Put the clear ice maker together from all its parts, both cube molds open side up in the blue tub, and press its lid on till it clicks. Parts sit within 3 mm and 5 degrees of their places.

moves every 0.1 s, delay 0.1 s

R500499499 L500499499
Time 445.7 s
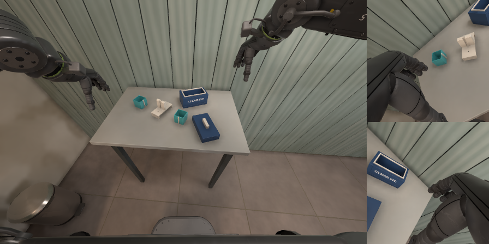C548 R546548350500600500500500600081t513490603i518589604m503590605r489590602l476588586e601511274 L431560331500600500500500400080t513510603i518411604m503410605r489410602l476412586e382511249

B503497500
B512489500
B523478500
B532469500
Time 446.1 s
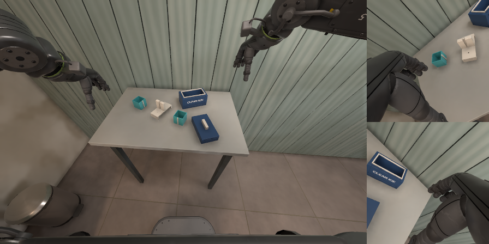C547 R546547351501600500500500600081t513490603i518589604m503590605r489590602l476588586e601511274 L431560331501600500500500400080t513510603i518411604m503410605r489410602l476412586e383512250

R507504504 B538462500
B541460500
B540462500
B535467500
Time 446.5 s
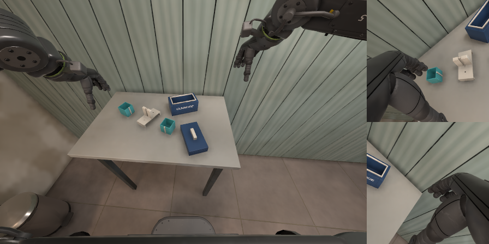C548 R546549350500600500500500600081t513490603i518589604m503590605r489590602l476588586e598511271 L431560331500600500500500400080t513510603i518411604m503410605r489410602l476412586e380511246

B526475500
R497497496 B515485500
hold
hold
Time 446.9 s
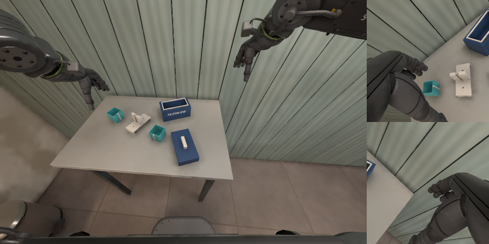C548 R546549349500600500500500600081t513490603i518589604m503590605r489590602l476588586e599511272 L431560330500600500500500400080t513510603i518411604m503410605r489410602l476412586e381512247

hold
hold
hold
hold
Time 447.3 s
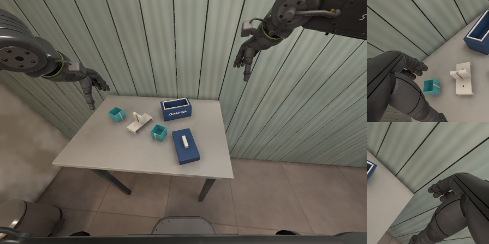C547 R546548350500600500500500600081t513490603i518589604m503590605r489590602l476588586e601511274 L431560331500600500500500400080t513510603i518411604m503410605r489410602l476412586e383512249

hold
L500499497
hold
hold
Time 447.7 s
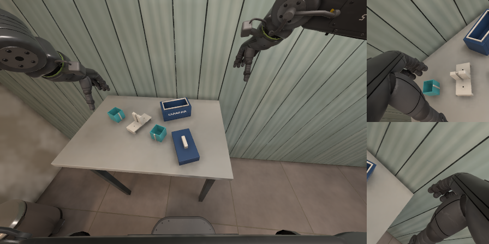C547 R546548350500600500500500600081t513490603i518589604m503590605r489590602l476588586e601511274 L431560331500600500500500400080t513510603i518411604m503410605r489410602l476412586e382512249

hold
hold
hold
hold
L498499498
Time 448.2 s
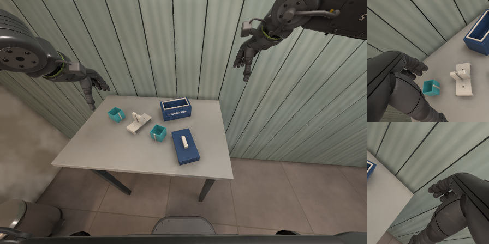C548 R546548350500600500500500600081t513490603i518589604m503590605r489590602l476588586e601511274 L431560331500600500500500400080t513510603i518411604m503410605r489410602l476412586e382511249

L494499499500498499500
L487499499501495498500e496504493
L478499498501491496500e494506488
L470500496502488495500e491510483
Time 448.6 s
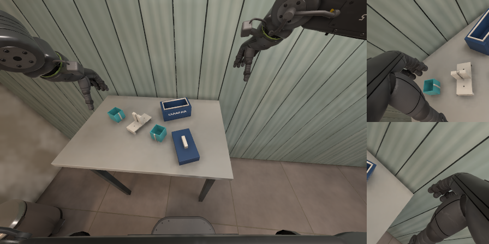C548 R546548350500600500500500600081t513490603i518589604m503590605r489590602l476588586e601511274 L429560331501600500502500400080t513510603i518411604m503410605r489410602l476412586e382512248

L463501495502485493500e488515479
L458504494502483491500e486520477
L455509493501481489500e484525476
L455514492501481486500e484531477
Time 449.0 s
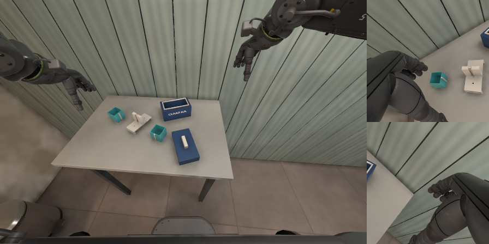C548 R546548350500600500500500600081t513490603i518589604m503590605r489590602l476588586e601511274 L419560330508600503517501401080t513510603i518411604m503410605r489410602l476412586e378517241

L459521492500481484500e483538479
L465528493499482482500e484544484
L475534496498483481500e485549491
L487539500497485481500e488549500
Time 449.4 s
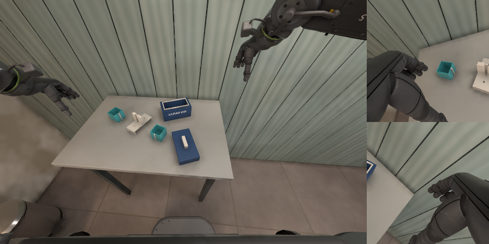C547 R546548350500600500500500600081t513490603i518589604m503590605r489590602l476588586e601511274 L406566328525597507537497407080t513510603i518411604m503410605r489410602l476412586e372529234

L502543505495489481500e490552511
L516544511494493482500e492551521
L530542516493496484500
Re499500501 L542538520493500487500e501542541
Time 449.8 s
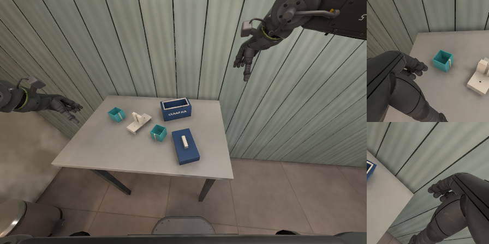C547 R546548350500600500500500600081t513490603i518589604m503590605r489590602l476588586e601511274 L404579330545589507548483414080t513510603i518411604m503410605r489410602l476412586e369545235

L552533521493503491500e504532548
L558527522494505495500e509520554
L561522522494507501500e513507559
Re499500501 L557516520494507506500e516494557
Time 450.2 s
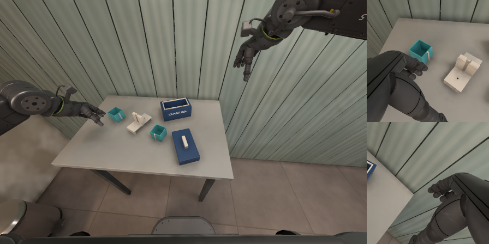C547 R546548350500600500500500600081t513490603i518589604m503590605r489590602l476588586e601511274 L419591336556583500544471415080t513510603i518411604m503410605r489410602l476412586e370557249

Re499500501 L549511517496507510500e519482554
L539506515497506514500e521472548
L527502513499504517500e521465541
L515498512500502520500e522460535
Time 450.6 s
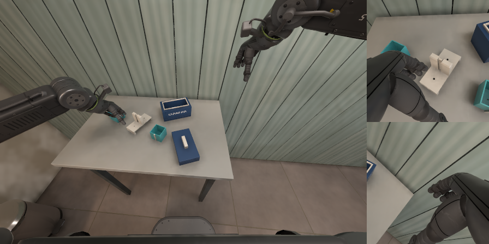C548 R546548350500600500500500600081t513490603i518589604m503590605r489590602l476588586e601511273 L435595342548587491540469414080t513510603i518411604m503410605r489410602l476412586e375553266

L504494511502500521500e522456527
L494491511503498522500e522455521
L487487511504497521500e520456514
L482485510505496520500e519459509
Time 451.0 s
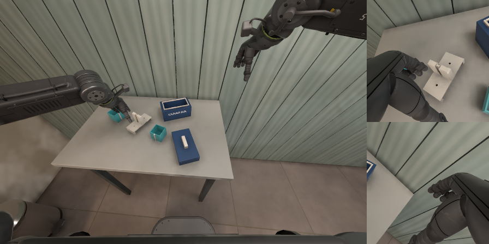C548 R546548350500600500500500600081t513490603i518589604m503590605r489590602l476588586e601511273 L438595346528596491544479413080t513510603i518411604m503410605r489410602l476412586e382540275

L480484508505495518500e517463505
L480484506505495515500e515469502
L482485505504496512500e512475500
L485488503503497509500e509482500
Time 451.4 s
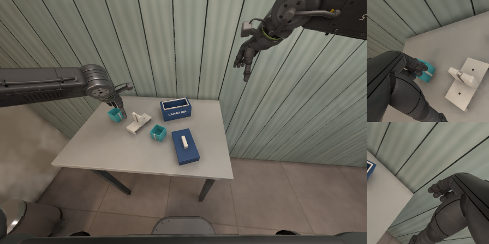C548 R546548350500600500500500600081t513490603i518589604m503590605r489590602l476588586e601511273 L431590349508600497551493414080t513510603i518411604m503410605r489410602l476412586e387528277

L491492502502498506500e507488501
hold
hold
hold
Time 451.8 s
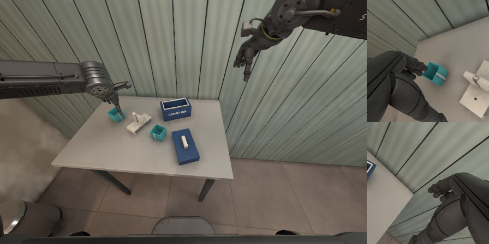C548 R546548350500600500500500600081t513490603i518589604m503590605r489590602l476588586e601511273 L427588351500600500554500416080t513510603i518411604m503410605r489410602l476412586e389523277

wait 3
L500499498
hold
hold
L500499498
hold
hold
L505507505500494500500
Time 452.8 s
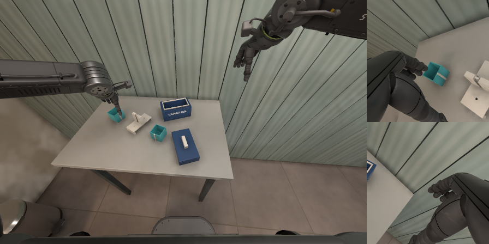C548 R546548350500600500500500600081t513490603i518589604m503590605r489590602l476588586e601511273 L427587350500600500554500416080t513510603i518411604m503410605r489410602l476412586e389523277

L511516512500488500500
L521530524500477500500
L528540532500470500500
L528540530500471500500
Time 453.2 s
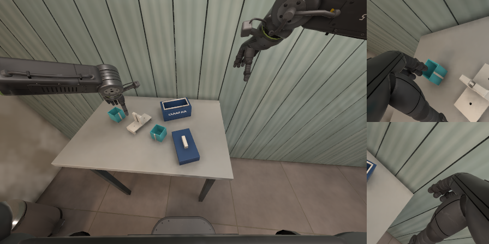C547 R546548350500600500500500600081t513490603i518589604m503590605r489590602l476588586e601511274 L431593356500600500567500425080t513510603i518411604m503410605r489410602l476412586e395523283

L523533522501478500500e544518539
L513520512501487500500e528511522
hold
hold
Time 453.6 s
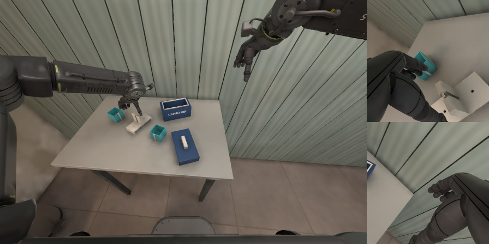C548 R546548350500600500500500600081t513490603i518589604m503590605r489590602l476588586e600511273 L437603362500600499582500443080t513510603i518411604m503410605r489410602l476412586e409528297

L500500499
hold
hold
hold
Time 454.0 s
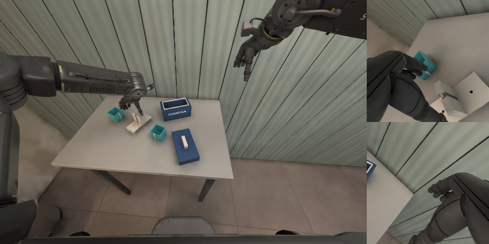C548 R546548350500600500500500600081t513490603i518589604m503590605r489590602l476588586e601511273 L438604363500600500583500444080t513510603i518411604m503410605r489410602l476412586e410528298

hold
Li499500500m500506500r500501500
Li498500500m500528495r500517501l501507503
Li496500500m501547477r501544490l503531505
Li496500500m502544463r502553464l506551489
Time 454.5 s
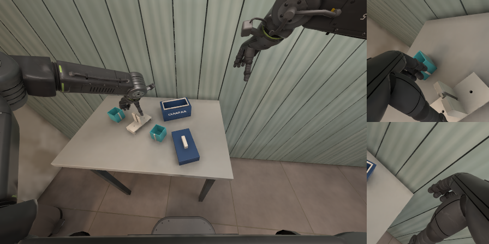C548 R546548350500600500500500600081t513490603i518589604m503590605r489590602l476588586e601511273 L438604363500600500583500444078t513510603i516411604m503428603r490420603l477417588e410528298

Lm502524466r502538456l505546465
Lm502507481l505523460
Lm500502493l501504475
Lm500501496l500499491
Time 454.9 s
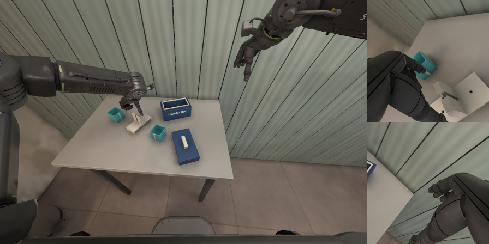C548 R546548350500600500500500600081t513490603i518589604m503590605r489590602l476588586e601511273 L438604363500600500583500444060t513511603i513412604m505463566r492467560l482468555e410528298

L500501499t500498501i500503501r500499496
L500507499t500492501i500509501m500500498l500500499
L501515500t500489501i500512501
L501521500t500488501i500510500
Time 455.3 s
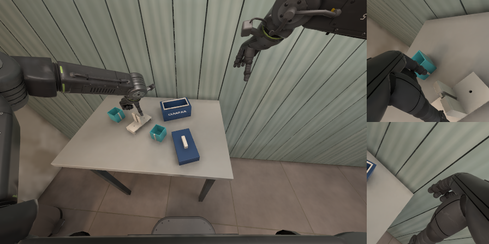C548 R546548350500600500500500600081t513490603i518589604m503590605r489590602l476588586e601511273 L438605363500600500583500444053t513507604i513419606m505464563r492467556l482467550e410529298

L500522500
L500517499i500506499
Lt500497498i500503499
Lt500493499i500498500
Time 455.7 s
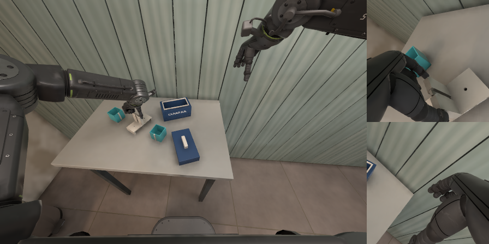C548 R546548350500600500500500600081t513490603i518589604m503590605r489590602l476588586e601511273 L438611363500600500583500444038t513497605i513428605m505464563r492466555l482467550e411532300

Lt500499500i500502500m500500499l500500499
Lt500495501i500509500m500500498r500499498l500500498
Lt500492500i501517499m500500497r500500497
Lt500489500i501514499l501500498
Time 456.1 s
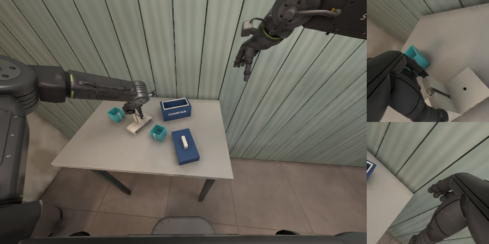C548 R546548350500600500500500600081t513490603i518589604m503590605r489590602l476588586e601511273 L438612363500600500583500444037t513496605i513428605m505464561r492466554l482467549e411533300

Lt501486499i501514499m500500497r500500498l501500498
Lt501485499m500500497r500500498
Li501514499r500500498l500500498
Lm500500497r500500498l500500498
hold
R501502497 L500497499m500500497r500500498l500499498
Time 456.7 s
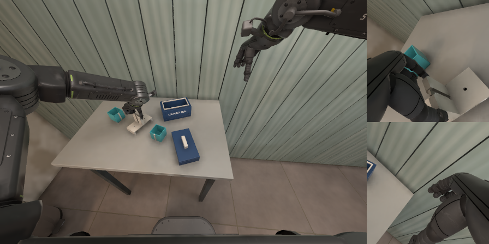C548 R546548350500600500500500600081t513490603i518589604m503590605r489590602l476588586e601511273 L438612363500600500583500444036t513495605i513429605m505463557r492466551l482467546e411533300

R504506494 L500492500
R509516488 L504481501500502500500
R516526480 L510467504500504500500m500499499r500499499l500499499e505484497
R522535474 L519454508500507500500e509479497
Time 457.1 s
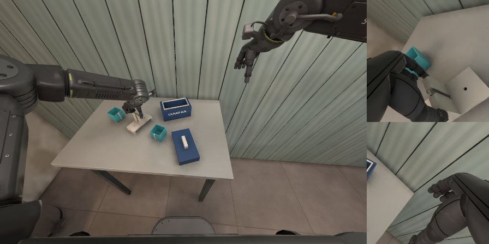C548 R547550349500600500500500600081t513490603i518589604m503590605r489590602l476588586e602512272 L438610363500600500583500444036t513495605i513429605m505463554r492466549l482466544e411532299

R525540470 L528444512500511500500e518471497
R523538473 L537444517500515500500e526471499
R517530478 L545452521500518500500m500500499r499499499l500499499e532478503
R511519486 L553465525500522500500e536490509
